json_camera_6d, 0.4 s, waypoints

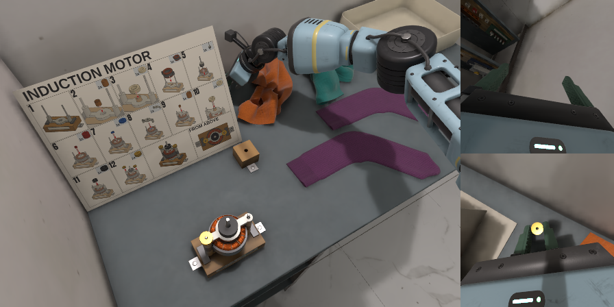R -20 -212 927, -56 27 78, 35 -78 52, 24. L 196 710 561, -60 20 78, -33 82 -46, 110. Base. Camera 1507, 0 -54 -84
{"right": {"position": [-0.020, -0.212, 0.927], "rotation": [-0.750, -0.564, -0.347, 0.346, -0.781, 0.520], "gripper": 0.024}, "left": {"position": [0.196, 0.710, 0.561], "rotation": [0.733, 0.530, 0.426, -0.326, 0.824, -0.464], "gripper": 0.110}, "base": [0.000, 0.000, 0.000]}

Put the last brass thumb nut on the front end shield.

{"right": {"position": [0.014, -0.195, 0.863], "rotation": [-0.793, -0.436, -0.427, 0.162, -0.825, 0.542], "gripper": 0.019}, "left": {"position": [0.196, 0.710, 0.561], "rotation": [0.733, 0.530, 0.426, -0.326, 0.824, -0.464], "gripper": 0.110}, "base": [0.000, 0.000, 0.000]}
